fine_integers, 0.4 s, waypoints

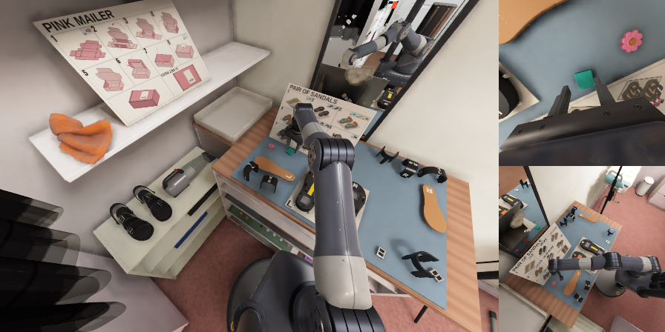R 626 357 51, 0 -1 -100, 23 97 -1, 47. Base. Camera 2 198 707, 48 34 -81, 58 -82 0
62603,35666,5148,-3692,-31192,136,4700,0,0,0

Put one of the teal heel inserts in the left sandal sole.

62979,36174,4548,-3674,-31234,58,4700,-2,-15,1
